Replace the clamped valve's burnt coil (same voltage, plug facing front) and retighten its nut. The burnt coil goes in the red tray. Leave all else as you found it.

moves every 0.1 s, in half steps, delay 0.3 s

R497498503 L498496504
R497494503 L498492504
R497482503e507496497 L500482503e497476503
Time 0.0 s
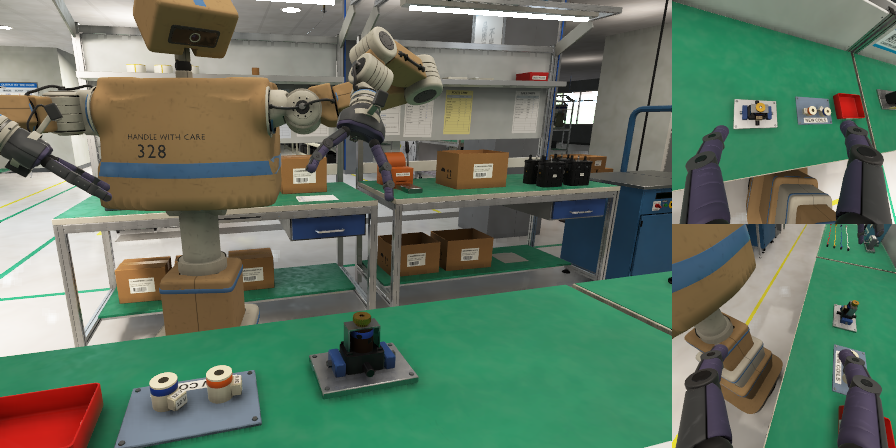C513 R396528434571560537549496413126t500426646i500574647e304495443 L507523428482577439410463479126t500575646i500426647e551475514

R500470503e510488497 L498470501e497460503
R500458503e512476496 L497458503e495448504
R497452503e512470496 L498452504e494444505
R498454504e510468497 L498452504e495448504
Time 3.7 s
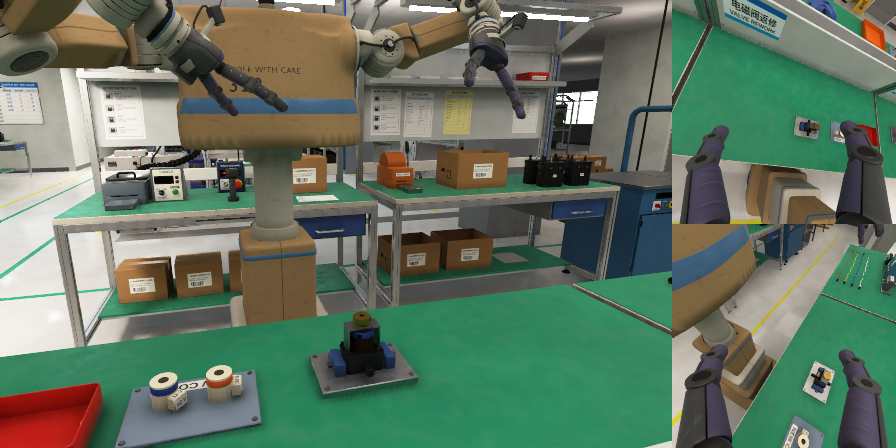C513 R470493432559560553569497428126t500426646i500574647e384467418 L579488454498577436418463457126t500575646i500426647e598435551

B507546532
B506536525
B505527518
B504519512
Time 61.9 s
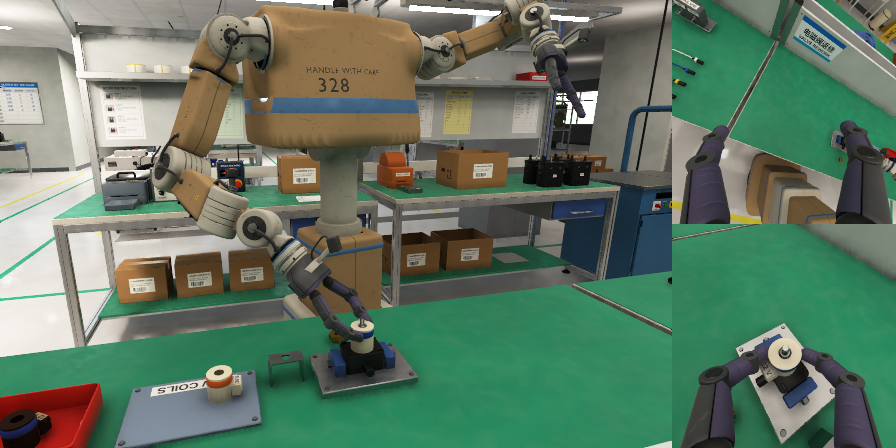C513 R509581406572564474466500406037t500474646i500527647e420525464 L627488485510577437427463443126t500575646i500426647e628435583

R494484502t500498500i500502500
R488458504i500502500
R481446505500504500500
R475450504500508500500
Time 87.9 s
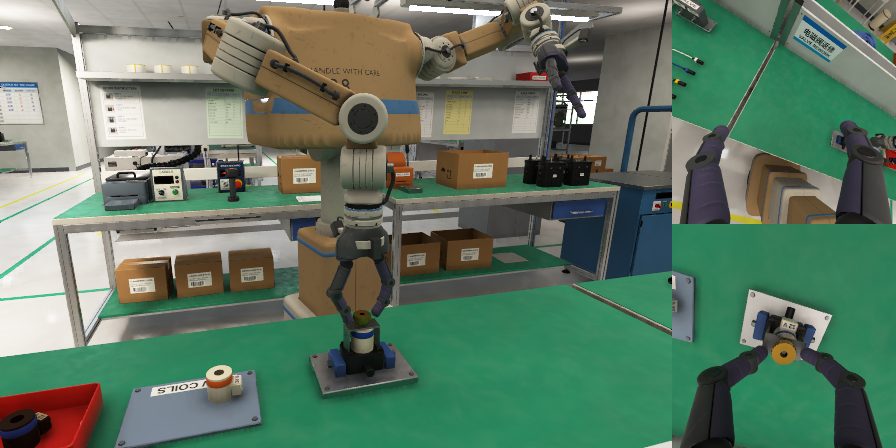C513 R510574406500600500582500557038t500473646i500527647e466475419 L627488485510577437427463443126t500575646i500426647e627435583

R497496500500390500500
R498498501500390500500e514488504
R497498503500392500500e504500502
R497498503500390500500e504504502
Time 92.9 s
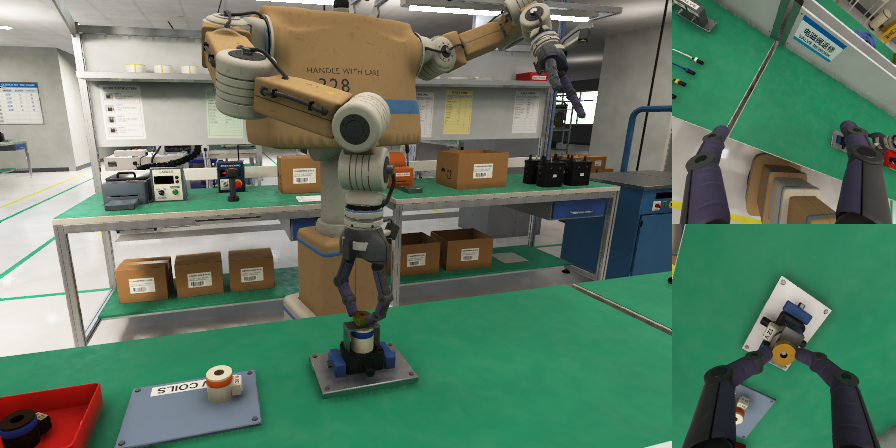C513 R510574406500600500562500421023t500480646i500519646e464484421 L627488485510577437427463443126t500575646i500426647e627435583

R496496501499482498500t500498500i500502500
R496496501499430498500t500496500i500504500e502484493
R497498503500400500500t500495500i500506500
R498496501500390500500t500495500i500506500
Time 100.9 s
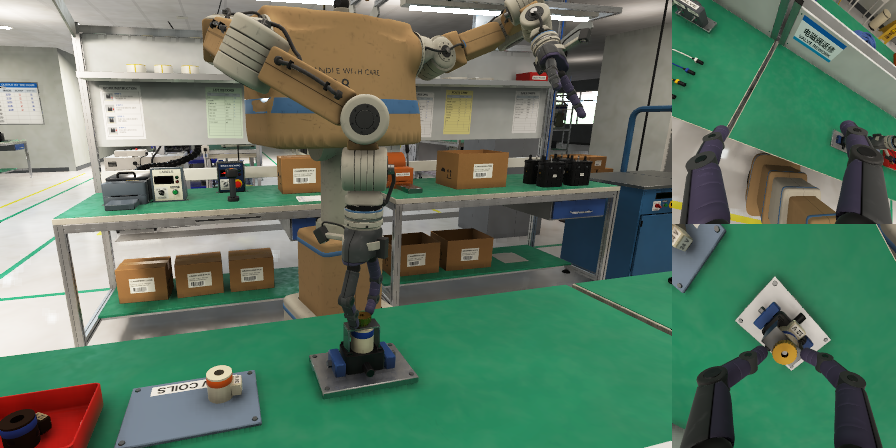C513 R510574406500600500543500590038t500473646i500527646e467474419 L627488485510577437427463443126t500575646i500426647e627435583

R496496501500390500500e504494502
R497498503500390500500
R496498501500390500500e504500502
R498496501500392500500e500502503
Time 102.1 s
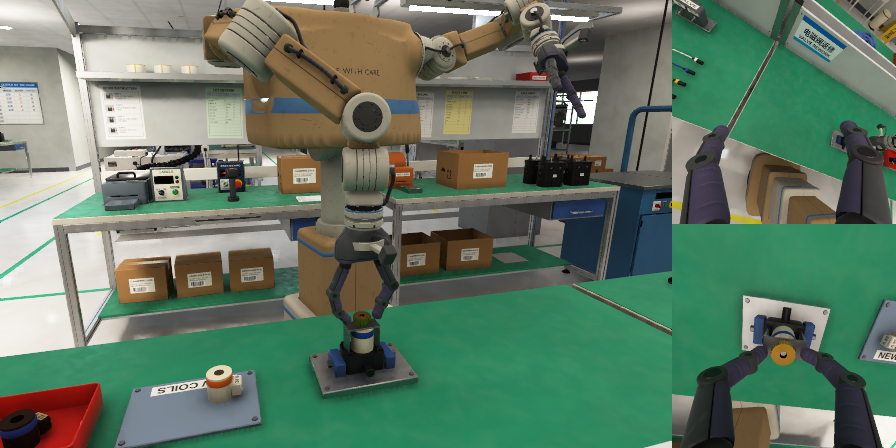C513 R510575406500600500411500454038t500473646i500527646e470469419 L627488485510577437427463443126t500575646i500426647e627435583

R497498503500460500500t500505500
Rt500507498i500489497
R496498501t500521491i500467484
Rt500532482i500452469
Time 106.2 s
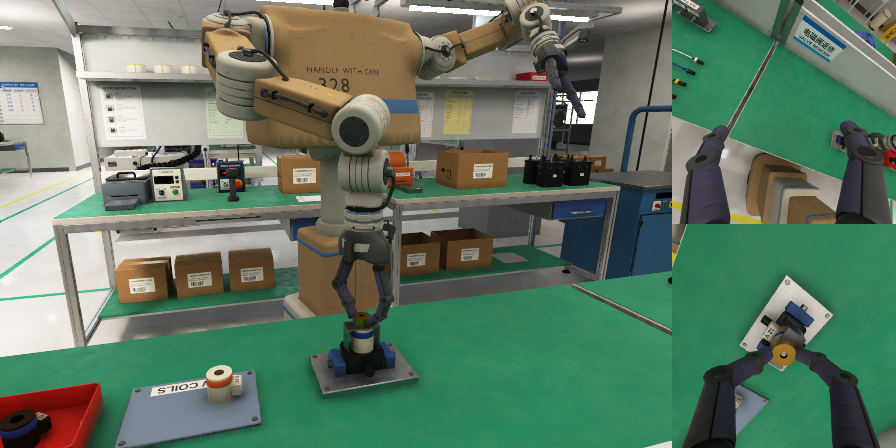C513 R510575406500600500576500435022t500480645i500519646e464485421 L627488485510577437427463443126t500575646i500426647e628435583

R497492503
R497472503499500498500t500498500i500503500e495482491
R494452502499500496500t500500499i500501500e482466481
R486448508501500489500t500493500i500508500e450466476
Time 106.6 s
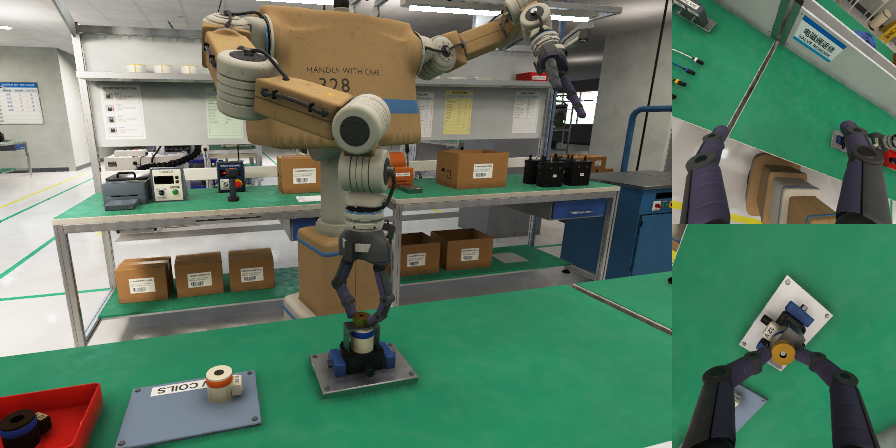C513 R510575406500600500577500436024t500478646i500519646e464484421 L627488485510577437427463443126t500575646i500426647e628435583

R477454516501500479500t500481500i500520500e420476474
R470462524502500470500t500476501i500525501e395490482
R467470526502500468500t500481500i500520500
R469472525502500465500
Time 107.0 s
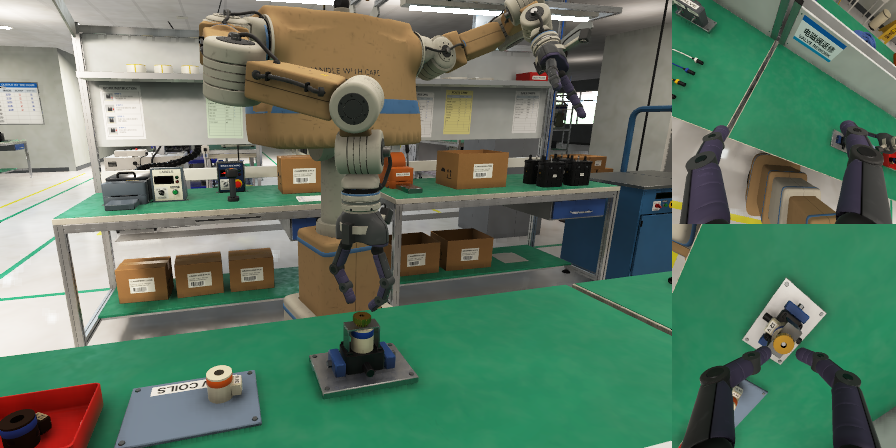C513 R509567406504600499577497436030t500476645i500523646e458479418 L627488485510577437427463443126t500575646i500426647e627435583

R469472525502500465500
R469472525501500466500
R468472524501500466500
R469472522502500465500
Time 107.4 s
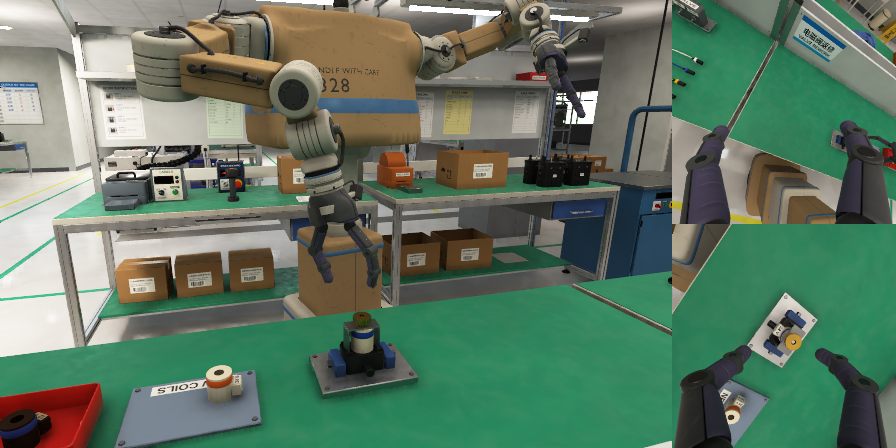C513 R504560412527596500574479436077t500453646i500546647e433478416 L627488485510577437427463443126t500575646i500426647e628435583

R469474522501500466500
R474478521502498470500
R481482515502498478500
R489490509500500487500
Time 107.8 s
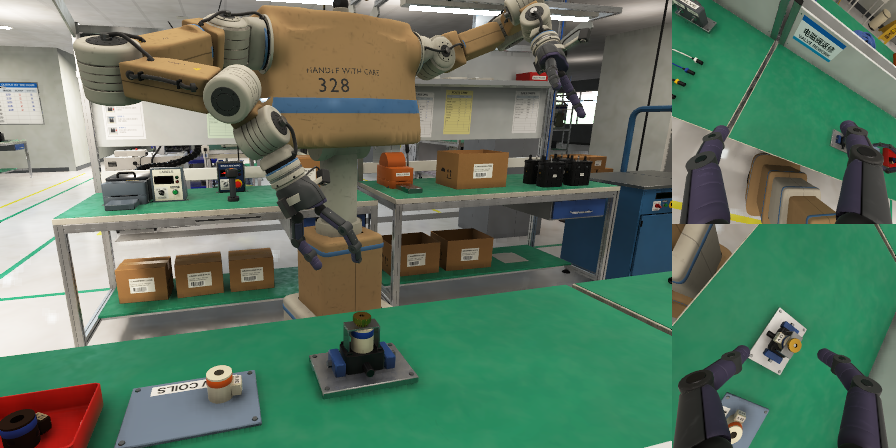C513 R498554417550586500566461436079t500452646i500548647e410479423 L627488485510577437427463443126t500575646i500426647e628435583

hold
hold
R498498501
hold
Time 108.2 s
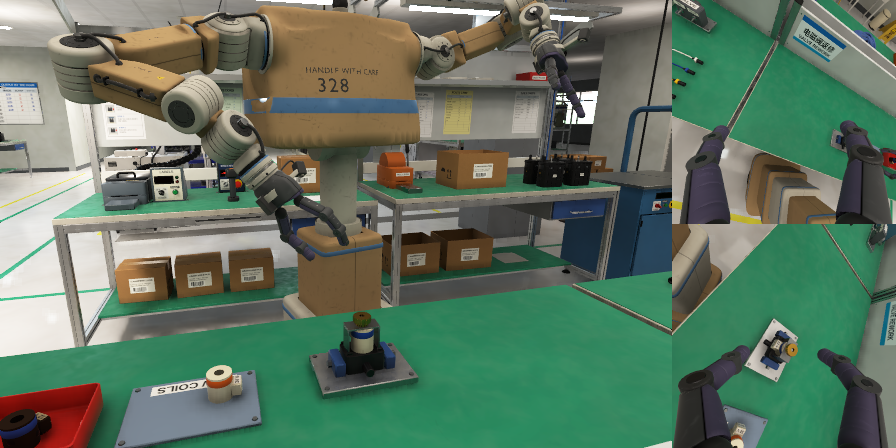C513 R494550420564577500559451436079t500452646i500548647e398477430 L626488485510577437427463443126t500575646i500426647e628435583

hold
hold
hold
hold
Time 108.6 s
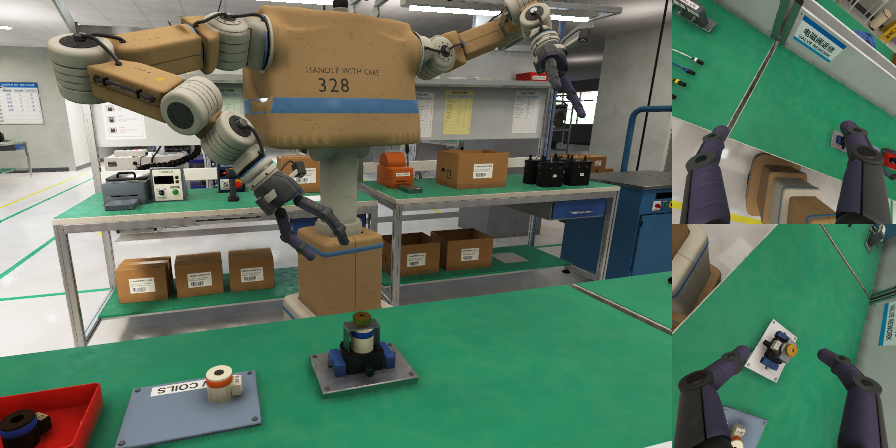C513 R494550420564577500559451436079t500452646i500548647e398477430 L627488485510577437427463443126t500575646i500426647e628435583

hold
hold
hold
hold
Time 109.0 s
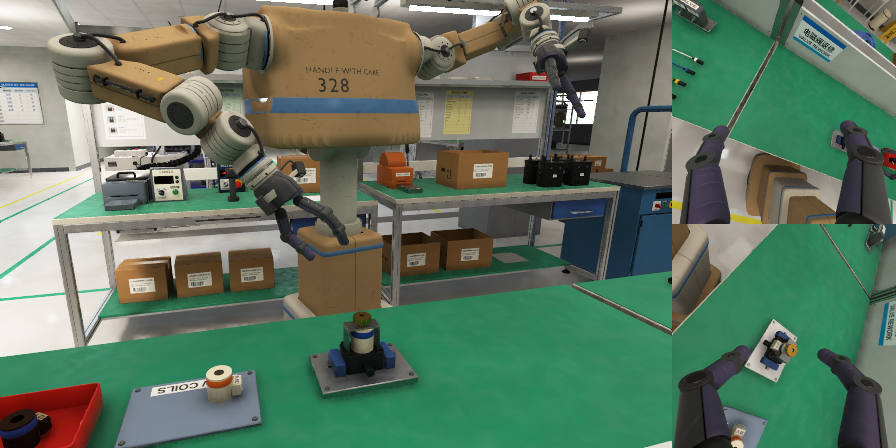C513 R494550420564577500559451436079t500452646i500548647e398477430 L627488485510577437427463443126t500575646i500426647e628435583

done
